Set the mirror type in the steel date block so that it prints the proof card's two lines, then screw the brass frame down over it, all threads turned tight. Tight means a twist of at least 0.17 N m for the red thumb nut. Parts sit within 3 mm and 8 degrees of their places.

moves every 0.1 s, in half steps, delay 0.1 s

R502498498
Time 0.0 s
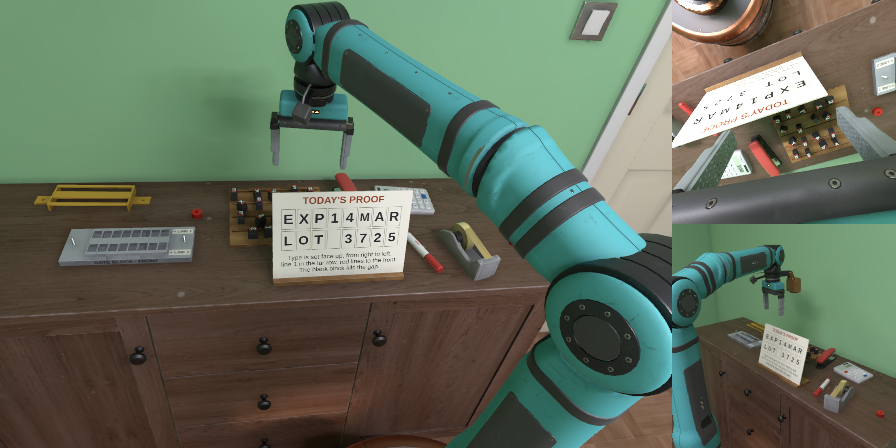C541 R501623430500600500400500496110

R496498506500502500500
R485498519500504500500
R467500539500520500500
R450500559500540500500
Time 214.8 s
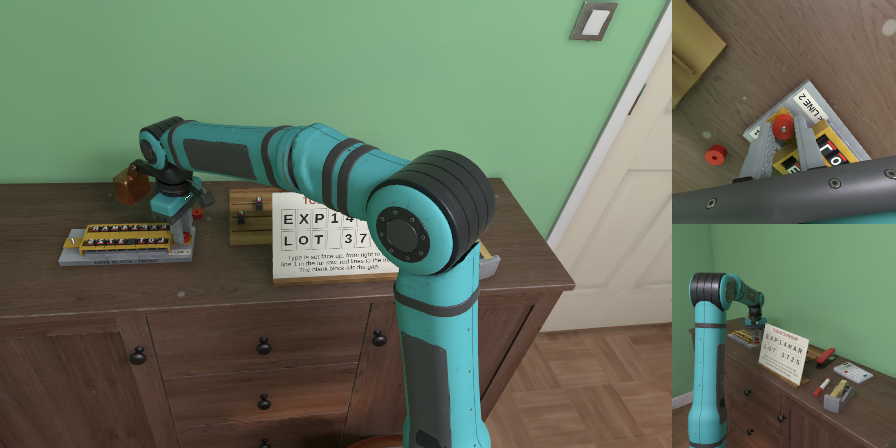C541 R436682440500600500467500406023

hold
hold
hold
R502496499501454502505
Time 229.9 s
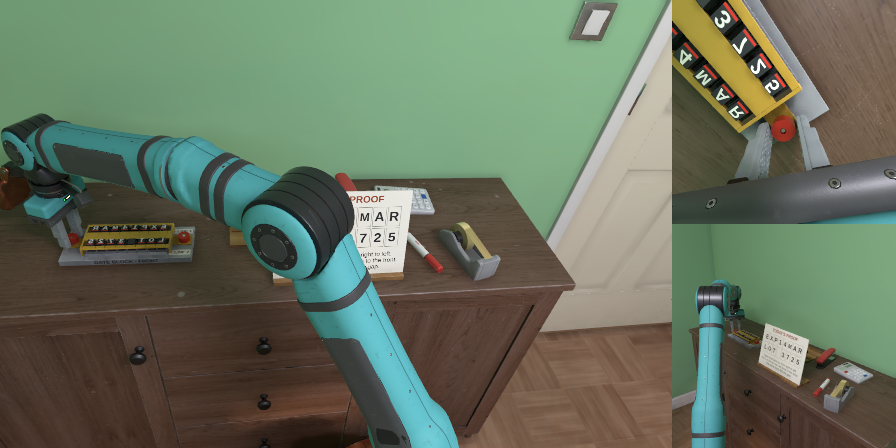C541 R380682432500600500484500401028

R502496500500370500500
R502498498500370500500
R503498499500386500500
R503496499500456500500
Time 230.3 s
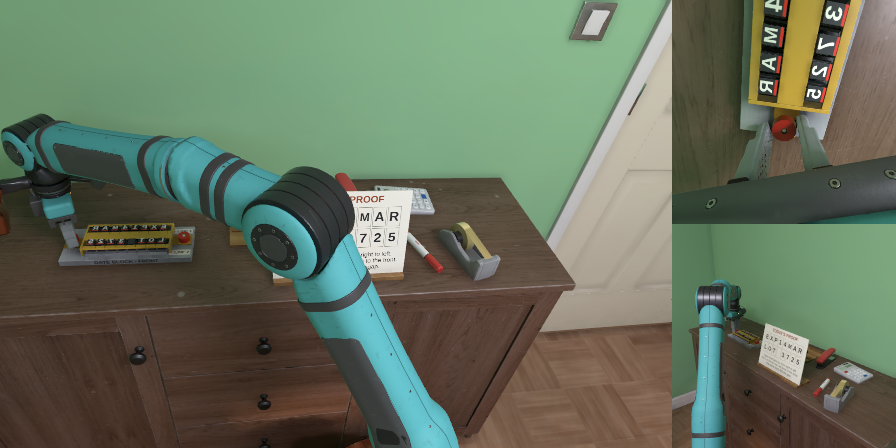C541 R380683432500600500558500418028

R501496498500538500493
R501496499500600500500
R501498498500624500500
R501498498500630500500
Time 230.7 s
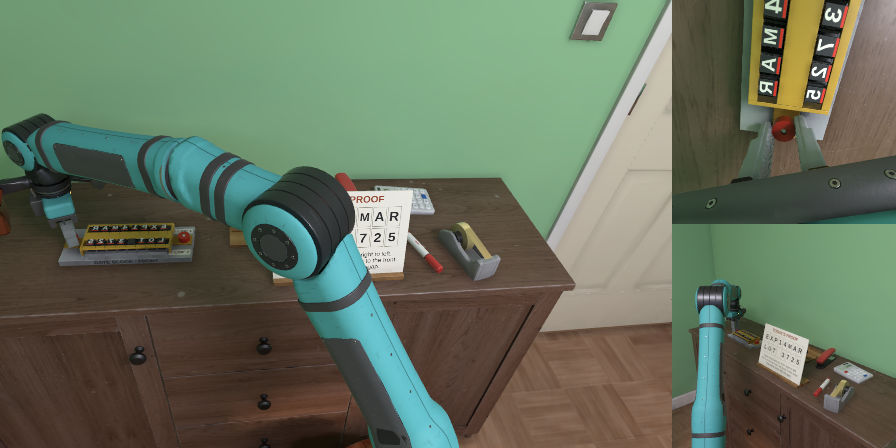C541 R380682432501600500550500413024

R501498498501630503497
R500498498502630502500
R500498498500616502500
R501498498500544500500
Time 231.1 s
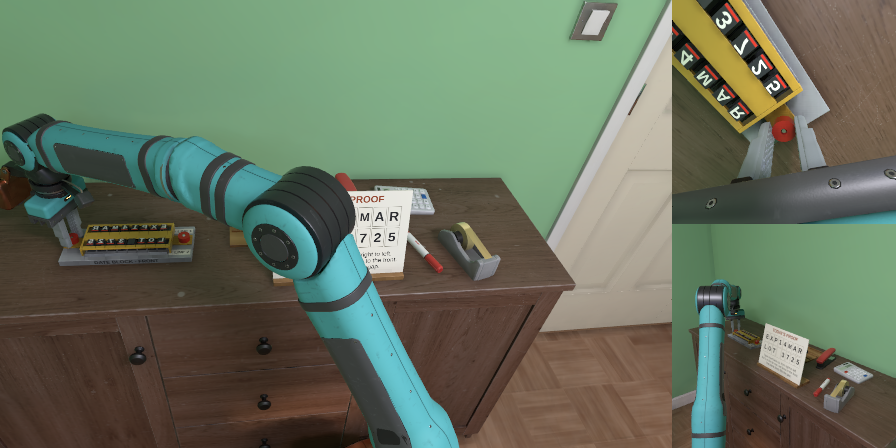C541 R380682432500600500466500406024

R501496497500462500504
R502496499500398500500
R501496497500376500500
R502496500500370500500
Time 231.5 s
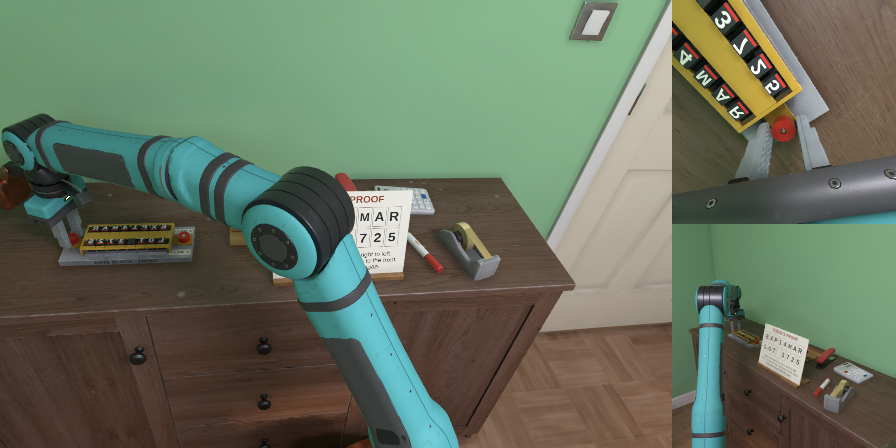C541 R380683432500600500485500401028

R502496498500370500500
R502498498500370500500
R503498499500386500500
R501496498500458500500
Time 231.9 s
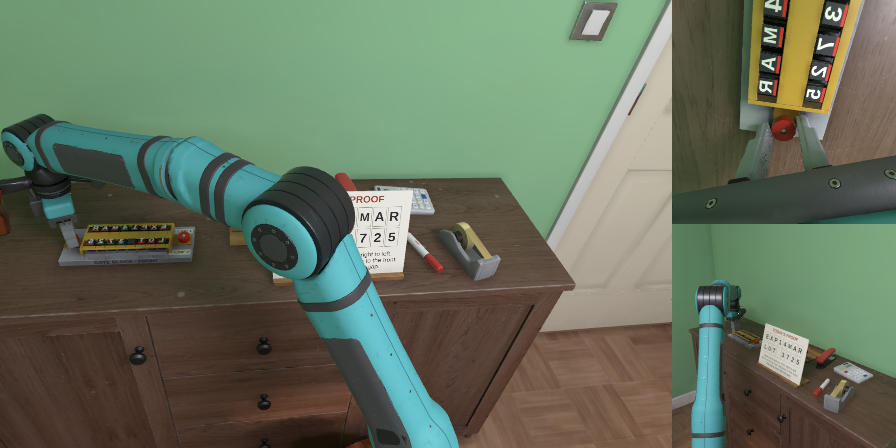C541 R380682432500600500550500413028

R501496498500538500494
R501496499500600500500
R501498498500624500500
R503498499502630501497
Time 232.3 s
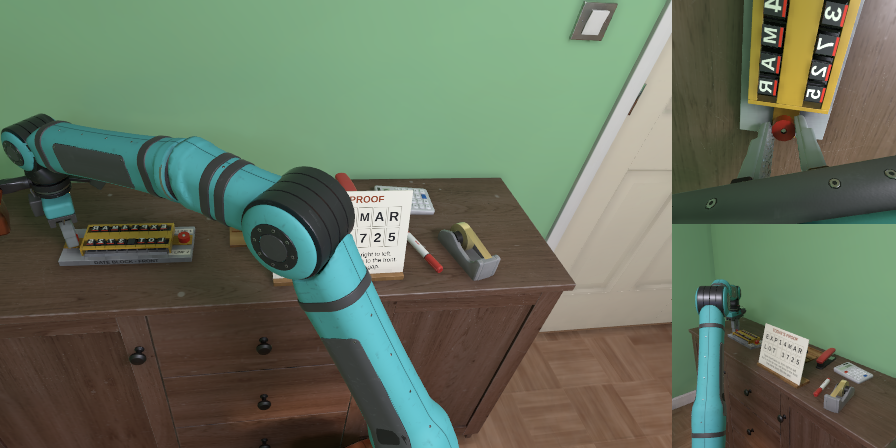C541 R380682432501600500550500413024

R503498499502630501500
R502496498500628502500
R502496498500622500500
R501496498500586500500
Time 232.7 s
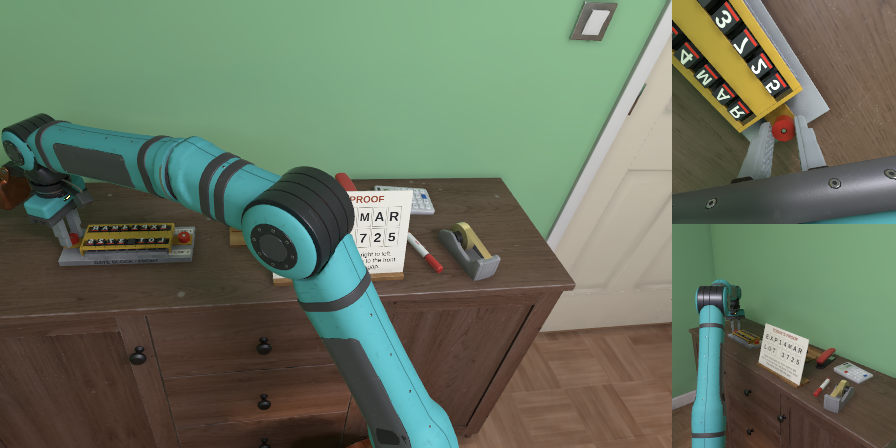C541 R380682432500600500466500406024

R501496497502546499500
hold
hold
hold
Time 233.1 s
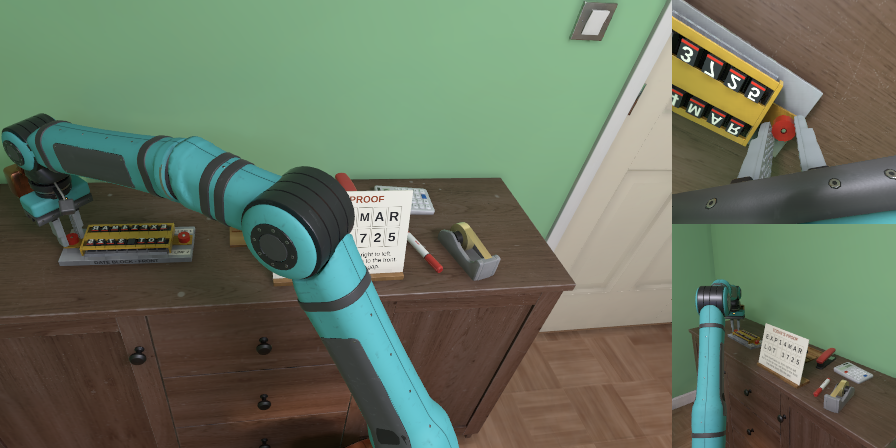C541 R380683432501600500440500420024

R503496498500456500504
R503496498500414500500
R502496499500380500500
R502498499500372500500
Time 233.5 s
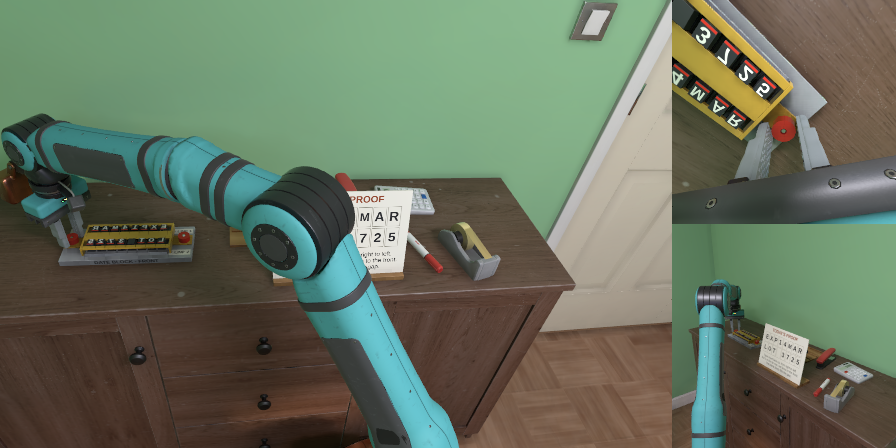C541 R380682432501600500466500406028

R502498500500370500500
R502498498500372500500
R502496498500372500500
R501496498500386500500
